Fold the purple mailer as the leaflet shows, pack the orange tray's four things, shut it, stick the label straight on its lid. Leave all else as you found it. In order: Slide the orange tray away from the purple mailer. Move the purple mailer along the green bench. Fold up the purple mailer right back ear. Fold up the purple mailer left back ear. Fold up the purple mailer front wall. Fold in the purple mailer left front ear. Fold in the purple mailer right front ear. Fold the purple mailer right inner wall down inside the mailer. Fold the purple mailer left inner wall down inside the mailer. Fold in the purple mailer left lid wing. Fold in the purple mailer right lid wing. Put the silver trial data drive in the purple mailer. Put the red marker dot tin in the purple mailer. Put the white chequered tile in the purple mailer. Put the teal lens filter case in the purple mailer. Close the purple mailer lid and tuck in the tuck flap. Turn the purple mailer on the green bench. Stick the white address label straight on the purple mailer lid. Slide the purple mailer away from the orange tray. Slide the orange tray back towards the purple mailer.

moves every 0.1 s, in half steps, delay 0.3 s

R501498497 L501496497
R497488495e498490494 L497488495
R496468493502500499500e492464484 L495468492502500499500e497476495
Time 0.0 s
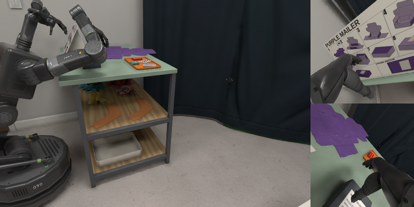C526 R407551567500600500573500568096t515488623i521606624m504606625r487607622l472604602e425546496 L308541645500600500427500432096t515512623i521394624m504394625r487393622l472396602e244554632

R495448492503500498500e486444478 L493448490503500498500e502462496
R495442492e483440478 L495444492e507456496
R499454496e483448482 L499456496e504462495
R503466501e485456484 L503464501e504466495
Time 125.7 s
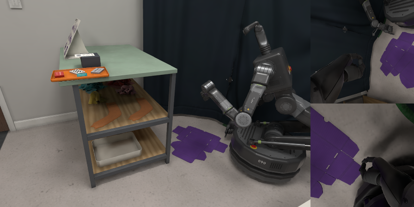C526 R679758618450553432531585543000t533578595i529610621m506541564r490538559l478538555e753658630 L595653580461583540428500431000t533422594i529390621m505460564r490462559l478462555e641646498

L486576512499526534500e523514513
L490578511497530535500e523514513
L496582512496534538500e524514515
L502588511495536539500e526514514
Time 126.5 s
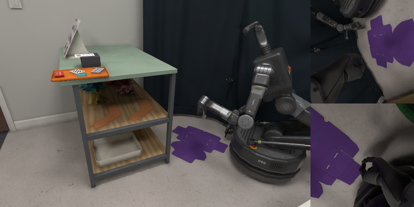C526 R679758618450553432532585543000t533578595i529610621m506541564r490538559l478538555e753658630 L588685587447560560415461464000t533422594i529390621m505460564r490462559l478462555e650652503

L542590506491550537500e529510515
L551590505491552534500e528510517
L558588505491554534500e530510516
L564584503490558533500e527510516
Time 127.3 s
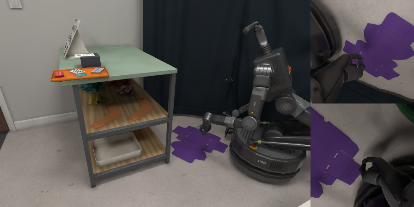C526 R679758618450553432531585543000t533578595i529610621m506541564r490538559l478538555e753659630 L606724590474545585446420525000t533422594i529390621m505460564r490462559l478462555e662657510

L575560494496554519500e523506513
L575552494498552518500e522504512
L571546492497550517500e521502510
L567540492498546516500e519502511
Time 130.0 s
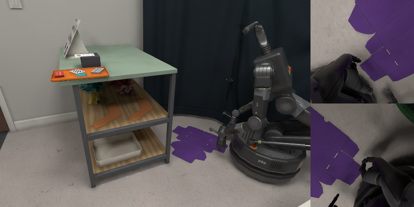C526 R679758618450553432531585543000t533578595i529610621m506541564r490538559l478538555e753658630 L655758585550553569531415543065t516506625i516395624m506457573r490461563l479462557e677659517

Rt499484516i496499501m500500501 Lr500499501
Rt494458529i491498502m500501505r500500502l500500501 Lr500499502
Rt489432528i491497502m500502507r500501505l501500502 Ll500500501
Rt486427514i492496502m501501506l501501504
Rt487449501i494497501m500502505
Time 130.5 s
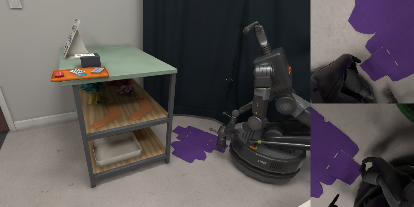C526 R679758618450553432531585543000t532575599i527610621m506541564r490538559l478538555e753658630 L655758585550553569531415543071t516512623i515396624m506457574r490460565l479461559e677659517

Rt492473495m500502504
Rt496490497r500501501
Rr500501501l500501501
Rr500501501
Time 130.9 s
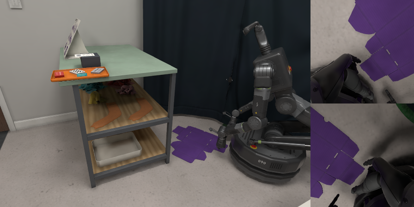C526 R679758618450553432531585543061t519498626i517606624m506542572r490539564l479538558e753658630 L655758585550553569531415543072t516513623i515396624m506457574r490459566l479461560e677659517

Rr500501501
Rr500501501
hold
hold
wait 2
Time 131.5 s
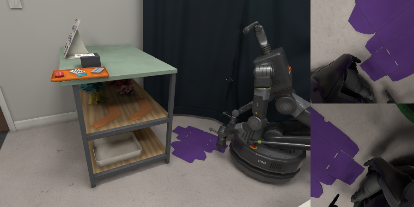C526 R679758618450553432531585543072t515488623i515605624m506544575r490540566l478539560e753658630 L655758585550553569531415543072t516513623i515396624m506457574r490459566l479461560e677659517

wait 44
R499500498t500502501 L502500499498502501500t499496501i500501500
R495510496503506498500t500507501i500496501e490502499 L506512501497508502500t500492501i500505501e486502507
R491524494507514496500e481504496 L509524506493516504500i500505501e469504515
R491530494507518493500i500496501e473506496 L509530506493518507500t500493502i500503501r500500499l500500499e463504520
R490530492507520493500t500503501i500495501m500500499e470506494 L510530508493518507500t500486502i500509501m500500497r500500497l500500498e465504523
R491530494507520493500t500500501i500497500e468506492 L511530505493520507500t500499500i500496499m500499500r499500500l501500500e465502528
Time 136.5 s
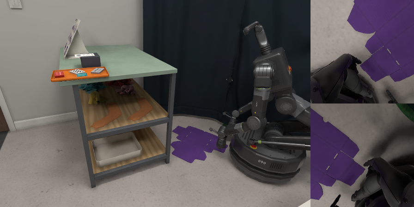C526 R678760618448555434534584543066t515492624i515603625m506544575r490540566l478539560e752659630 L656760585552554566533416543063t515507624i515402626m506457574r490459566l479461560e676659517

R491528494507518496500i500498500e466504491 L509528506494518506500t500493500i500502500m500500499r500500499l500500499e468502531
R492520496505512497500e472502497 L507520503495510503500t500508499i500493498m500500502r500500501l500500501e476500525
R496514498t500500499m500500501e479502504 L504514502498504501500m500500501r500500501e484500520
R499512496e482502509 L502512503e488500515
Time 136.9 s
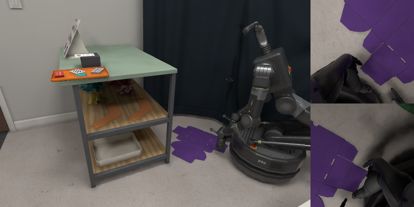C526 R676767617443560445544580541061t515495625i515598625m506544574r490540566l478539560e746660629 L658767587558560555544420541053t515499625i515406627m506456573r490460565l479461559e668660522

R498510497e482502509 L502510503t500502499e488500515
R499510498e484500508 L501508502e490500514
R497508499e483500507 L503508501e490500514
R501508497e483500507 L501508502e489500517
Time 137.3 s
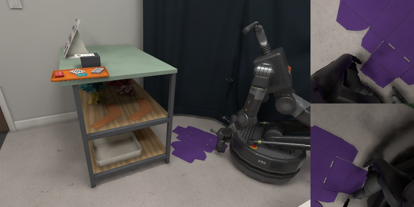C526 R675771616441562448546579541061t515495624i515598625m506544575r490540566l478539560e741660629 L659771587559561553546421541061t515505625i515402625m506456574r490460566l478461560e664660527

R501508497e484500505 L502508503e491500515
R498508497i500503500 L505508504
Ri501506499 Li502494499
R495502492i501509499 Li502492499
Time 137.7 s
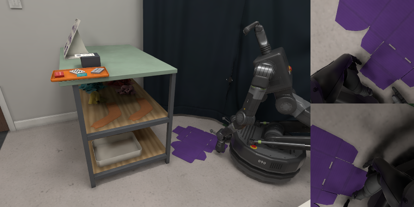C526 R675773616442562448546578542059t515495624i515595626m506544575r490540566l478539560e738660631 L659773587558562552546421541059t515505624i514405626m506456574r490460566l478461560e662660529

Ri502511498 Li502490498
Ri502513498 Li503488498
Ri502514497 Li503487497
R496502491494498506500i502515496 L509500506i503485497
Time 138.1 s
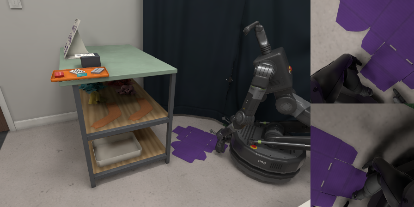C526 R675773617442563449547577542057t515495624i514591627m506544575r490540566l478539560e737660631 L658773587558563552547422542057t515505624i514409626m506456574r490460566l478461560e661660530

R500502493489498512500i502516495 L507500503510500489500i503484497
R501502494482500519500i503517495 L503500501517500482500i503484497
R502502496478500521500i503518494 L501502502521500477500i504483496
R501502494481498522500i503520493 L504502502522502479500i504482495
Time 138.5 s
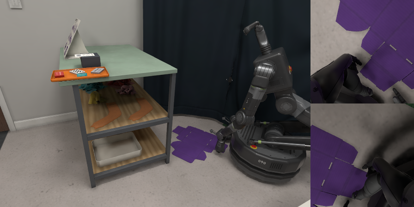C526 R675773617442562448546578542058t515495624i514592627m506544575r490540566l478539560e737660631 L659773587558563552546422542058t515505624i514407626m506456574r490460566l478461560e661660530

R492500488487498516500i502522492 L512500511516502485500i504479494
R483496478i502525490 L518500520i505478493
R476494470493500507500i503525490 L524498525i505476492
R472494465i503525491 L529498529i506474491
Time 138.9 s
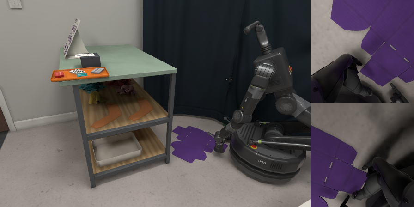C526 R677773618435549442537587533056t515495624i515587628m506544575r490540566l478539560e737660637 L657773585565549558536413533057t515505624i514410628m506456574r490460566l478461560e657659533

R485494477i501522494 L529498529i507473490
R486494478i501523495 L531498530i509473490
R484494475i501523496 L533500531i510475491
R500500500500500500500i501525495 L500502500500500500500t500501500
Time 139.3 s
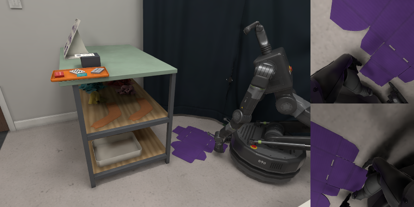C526 R675773616434548442536588532057t515495624i516591623m506544575r490540566l478539560e735660636 L657773586564550558537414534057t515505624i512409627m506456574r490460566l478461560e657659534

Ri501526495 Li511476492
Ri501530493 Li511476491
Ri501534492 L498496504i509474491
Ri502534491
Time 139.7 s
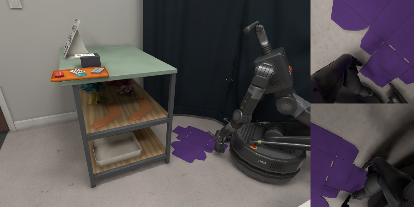C526 R675774617435551444538586534055t515495624i516586625m506544575r490540566l478539560e735660635 L657773586563554556539416537056t515505624i515412628m506456574r490460566l478461560e657659533

Li507478494
hold
Ri503533490 Li506479495
Ri504533490 L494500502503500501500i503478495
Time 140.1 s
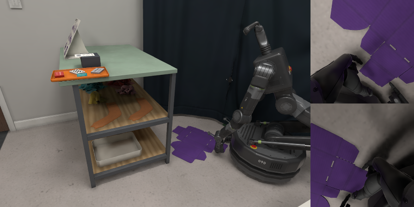C526 R675774617434550443537587533056t515495624i515589626m506544575r490540566l478539560e736660636 L658773586564552557537414536059t515506624i519407624m506456574r490460566l478461560e657659533

L495498503t500497500i502478495
L497494502506500501500t500499500i502476494
L498488501i503476493
Ri504533490 L500484500507500500500i502477493
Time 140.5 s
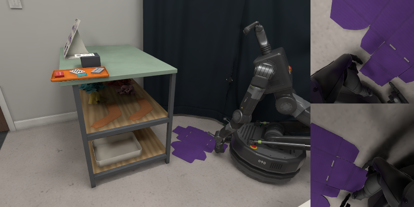C526 R675773617434549443537587533057t515495624i515590626m506544575r490540566l478539560e736660636 L657772587565551557536414536059t515505624i518406625m506456574r490460566l478461560e657659533

L502484499507502500500
L501490497i502487495
Ri505534489 Li499492496
Li498497498
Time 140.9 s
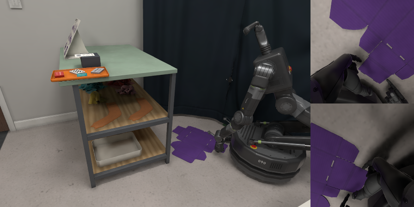C526 R675773617434550443537587533057t515495624i515589626m506544575r490540566l478539560e736660636 L658770587565548559536413532065t515505624i519393623m506456574r490460566l478461560e658659529

Ri505535488 Li497500500
Ri505536488 Li498503501
Ri505537487 Li498505502
Li497508502
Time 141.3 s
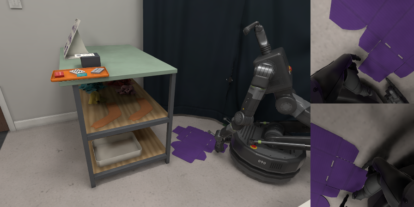C526 R675773617435550443537587533056t515495624i515589626m506544575r490540566l478539560e736660636 L658769587565548559537412531068t515505624i519388621m506456574r490460566l478461560e658659527

Ri505538486 Li498509503
Ri505540485 Li499508502
Ri505540484
hold
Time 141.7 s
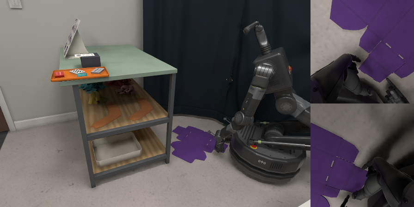C526 R675773617435550443537587533056t515495624i515588628m506544575r490540566l478539560e736660636 L658769587565548559537412531064t515505624i515395623m506456574r490460566l478461560e658659527

Ri505540485
hold
hold
hold
L502500499
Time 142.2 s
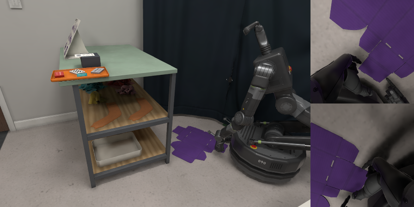C526 R675773616435550443537587533057t515495624i515590626m506544575r490540566l478539560e736660636 L658769587565548559537412531061t515505624i515401625m506456574r490460566l478461560e658659527

hold
hold
L500500500
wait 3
L502504503
L502508506497500499500
L503510508496500501500
L502510506496500501500
